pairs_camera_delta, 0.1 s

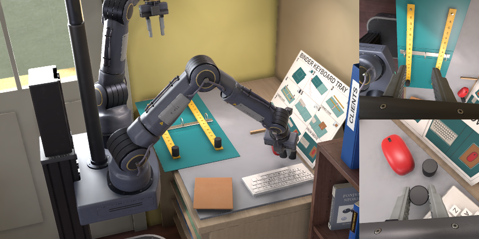R 377 115 1818, 26 50 82, 90 17 -39, 27. L -95 -356 2065, 12 95 30, 96 -18 21, 39. Base. Camera 1111, -6 -86 -51

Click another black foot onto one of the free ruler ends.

R: position x=-21 y=-36 z=+13 rotation rx=-0.1 ry=-1.3 rz=-0.7 grip=-27 | L: position x=+0 y=+0 z=+0 rotation rx=+0.0 ry=+0.1 rz=+0.0 | base forward=+0 left=+0 turn_left=+0.0
